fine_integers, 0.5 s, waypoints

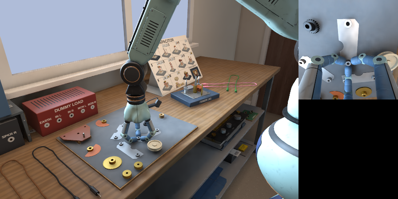R 404 233 809, 0 -1 -100, -77 64 0, 15, tips 0 -15 132, 14 8 132, -14 8 132. Base. Camera -57 641 1234, 64 -65 -40, -72 -69 -3
40389,23292,80858,13260,-28433,61,1492,0,-1497,13176,1356,780,13179,-1353,808,13243,0,0,0

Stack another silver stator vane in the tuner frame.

40379,23320,80651,13274,-28426,44,0,0,-918,12929,438,235,12739,-377,175,12722,-9,-4,1
